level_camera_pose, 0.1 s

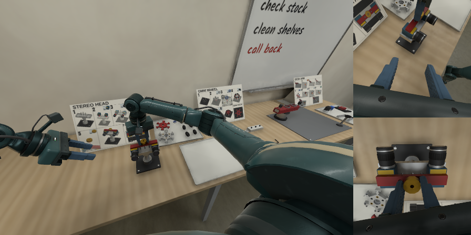R -164 421 413, 0 100 0, -87 0 -49, 29. L -318 345 285, 51 75 43, 64 0 -77, 50. Base. Camera 594, 0 56 83, 100 0 0
R459605353500600500413500451029 L420586321551575543564500423050 B500500500

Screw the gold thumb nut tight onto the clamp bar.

R459605353500600500400500498021
